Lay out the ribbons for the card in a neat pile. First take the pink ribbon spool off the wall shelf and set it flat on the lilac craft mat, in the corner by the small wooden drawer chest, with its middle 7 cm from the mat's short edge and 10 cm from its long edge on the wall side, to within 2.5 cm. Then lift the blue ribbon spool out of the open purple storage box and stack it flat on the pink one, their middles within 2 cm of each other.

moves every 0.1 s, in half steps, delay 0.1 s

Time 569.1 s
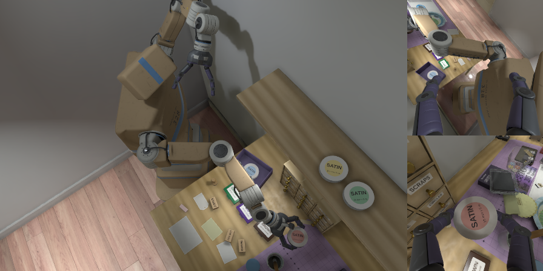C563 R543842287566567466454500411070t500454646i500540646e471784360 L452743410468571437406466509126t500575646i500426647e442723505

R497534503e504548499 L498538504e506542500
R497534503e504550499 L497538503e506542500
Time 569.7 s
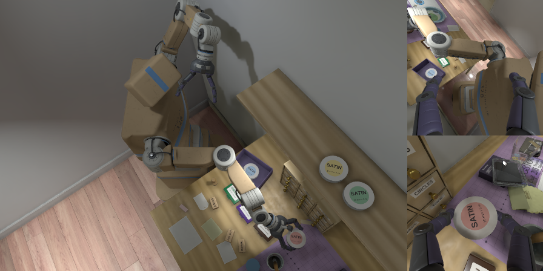C563 R543855287566567466454500411070t500454646i500540646e473799361 L452756410468571437406466509126t500575646i500426647e443736506

R498530501e504548499 L495532504e504540499
R497526503e504546499 L497530503e503542495
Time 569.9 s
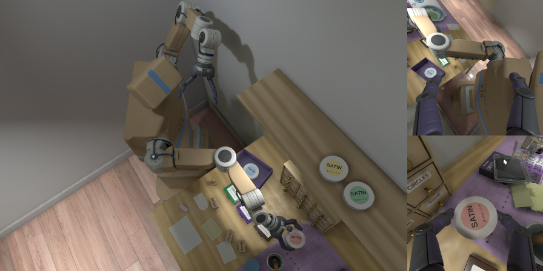C563 R543859287566567466454500411070t500454646i500540646e473805362 L452760410468571437406466509126t500575646i500426647e443740506

R497518503e504540499 L497522503e503536495
R497510500e502530499 L496514501e505522496
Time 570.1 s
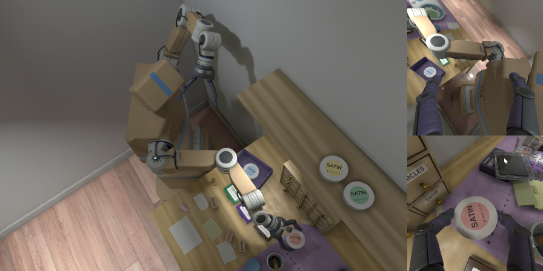C563 R543863288566567466454500411070t500454646i500540646e474810362 L452763410468571437406466509126t500575646i500426647e443745506

R498504501e500520497 L494506502e504512499
Re500512497 Le504504499
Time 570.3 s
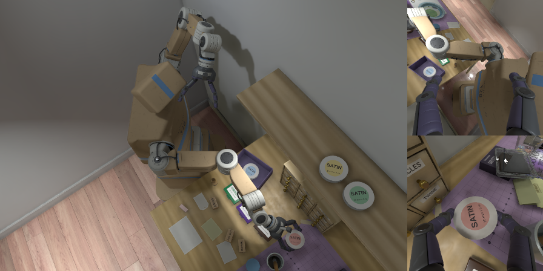C563 R543864287566567466454500411070t500454646i500540646e474813362 L451765410468571437406466509126t500575646i500426647e443747506

hold
hold
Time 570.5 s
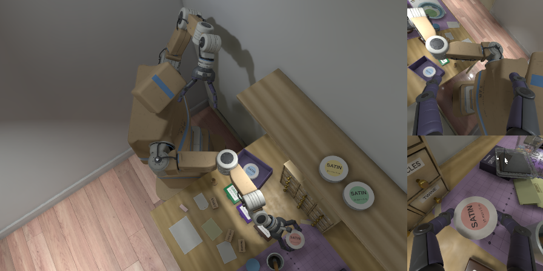C563 R543864287566567466454500411070t500454646i500540646e474814362 L451765410468571437406466509126t500575646i500426647e443747506

hold
hold
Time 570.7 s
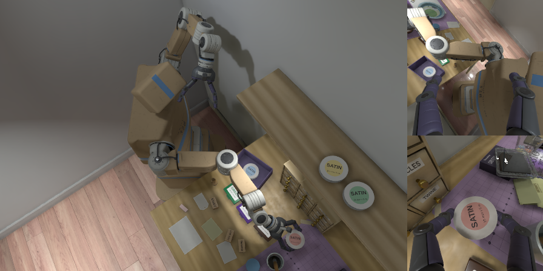C563 R543865287566567466454500411070t500454646i500540646e474814362 L451766410468571437406466509126t500575646i500426647e443747506

R509506498502500499500
R520514493504500499500
R531524490507500499500
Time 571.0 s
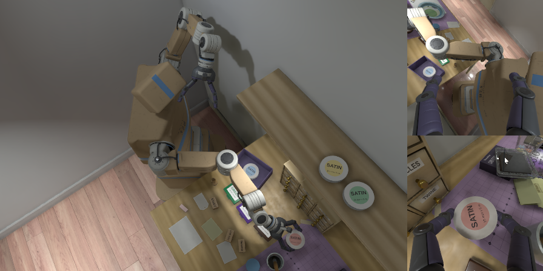C563 R543865287566567466454501411070t500454646i500540646e474815361 L451766411468571437406466509126t500575646i500426647e443747506

R535530489509500498500
R526532493
